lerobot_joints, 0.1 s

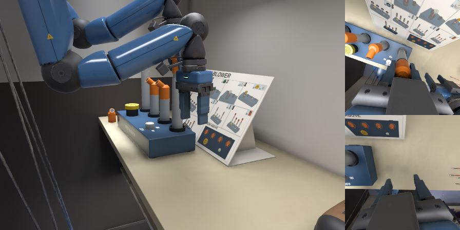R joints 23 4 111 0 -113 -22, 434 -360 166, 3 -1 -100, -1 -100 1, 60. L joints -45 40 78 -7 -112 42, 518 -181 287, 14 0 -99, -1 -100 0, 37. Torso joints 786. Base. Camera 2 -846 330, 58 78 -24, 80 -60 1
{"right_j1.pos": 22.9, "right_j2.pos": 4.1, "right_j3.pos": 111.2, "right_j4.pos": 0.4, "right_j5.pos": -113.1, "right_j6.pos": -22.2, "right_grip.pos": 64, "left_j1.pos": -45.1, "left_j2.pos": 39.9, "left_j3.pos": 78.1, "left_j4.pos": -6.6, "left_j5.pos": -111.5, "left_j6.pos": 41.7, "left_grip.pos": 39, "t1.pos": 785.8, "forward.pos": 0.0, "left.pos": 0.0, "turn_left.pos": 0.0}

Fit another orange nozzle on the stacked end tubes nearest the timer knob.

{"right_j1.pos": 22.9, "right_j2.pos": 4.1, "right_j3.pos": 111.2, "right_j4.pos": 0.4, "right_j5.pos": -113.1, "right_j6.pos": -22.2, "right_grip.pos": 64, "left_j1.pos": -45.2, "left_j2.pos": 39.2, "left_j3.pos": 77.6, "left_j4.pos": -6.6, "left_j5.pos": -110.2, "left_j6.pos": 41.9, "left_grip.pos": 34, "t1.pos": 785.9, "forward.pos": 0.0, "left.pos": 0.0, "turn_left.pos": 0.0}
